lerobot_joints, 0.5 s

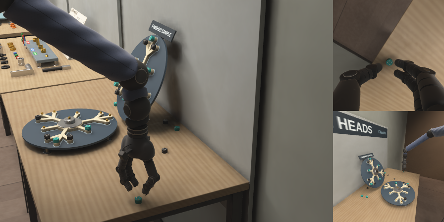R joints 63 98 -104 80 -50 11 -15, 319 -972 64, 0 3 -100, -2 100 3, 30, tips 0 -27 177, 15 25 178, -15 26 178. Torso joints 896. Base. Camera -594 -1781 822, 73 56 -39, 60 -80 -2
{"j1.pos": 63.2, "j2.pos": 97.8, "j3.pos": -104.4, "j4.pos": 80.3, "j5.pos": -50.2, "j6.pos": 11.2, "j7.pos": -15.5, "grip.pos": 20, "thumb_x.pos": 0.0, "thumb_y.pos": -27.4, "thumb_z.pos": 176.7, "index_x.pos": 15.2, "index_y.pos": 25.2, "index_z.pos": 177.8, "middle_x.pos": -15.2, "middle_y.pos": 25.6, "middle_z.pos": 177.8, "t1.pos": 896.0, "forward.pos": 0.0, "left.pos": 0.0, "turn_left.pos": 0.0}

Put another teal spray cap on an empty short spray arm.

{"j1.pos": 61.4, "j2.pos": 95.6, "j3.pos": -106.7, "j4.pos": 78.9, "j5.pos": -46.0, "j6.pos": 11.9, "j7.pos": -13.4, "grip.pos": 20, "thumb_x.pos": 0.0, "thumb_y.pos": -27.2, "thumb_z.pos": 176.6, "index_x.pos": 15.2, "index_y.pos": 24.9, "index_z.pos": 177.8, "middle_x.pos": -15.2, "middle_y.pos": 25.7, "middle_z.pos": 177.7, "t1.pos": 896.0, "forward.pos": 0.0, "left.pos": 0.1, "turn_left.pos": 0.0}
